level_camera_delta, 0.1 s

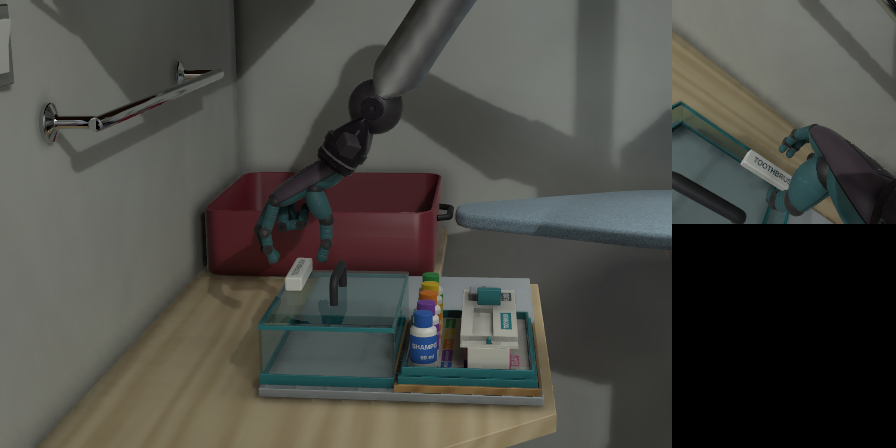R -62 402 1549, 0 100 0, -99 0 12, 54, tips 15 12 124, 24 81 125, 6 82 125, -10 40 66, -21 39 59. Base. Camera 541, 0 23 97, 100 2 0

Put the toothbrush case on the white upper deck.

R501506501500500500494t500505500i500495500m500495500r500500500l500500500 B500500500
